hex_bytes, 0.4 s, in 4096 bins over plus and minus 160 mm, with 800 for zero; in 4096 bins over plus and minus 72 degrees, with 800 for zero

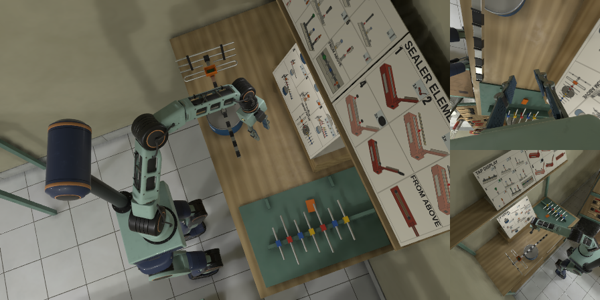R -36 1576 599, 18 97 -16, 66 0 75, 49. Base. Camera 1782, -11 94 31, 99 11 0

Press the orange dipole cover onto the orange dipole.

3C7743A338807DB98DA5E800800800
